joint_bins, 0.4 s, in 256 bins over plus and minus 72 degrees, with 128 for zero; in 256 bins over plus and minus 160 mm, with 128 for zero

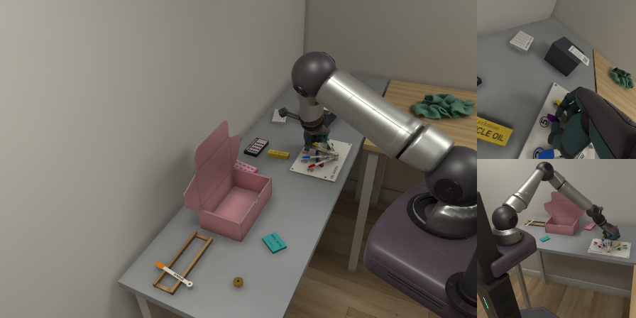R joints -6 68 -39 86 18 12 53, 599 -263 31, 8 3 -100, 31 -95 -1, 3, tips 17 34 106, 18 58 108, 7 45 63, -10 43 56, -22 42 51. Torso joints 716. Base. Camera -85 689 840, 60 -53 -59, -69 -72 -5

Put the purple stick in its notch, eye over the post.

128 128 129 130 129 124 128 0 128 128 128 128 128 128 128 128 128 128 128 128 128 128 128 128 128 128 128
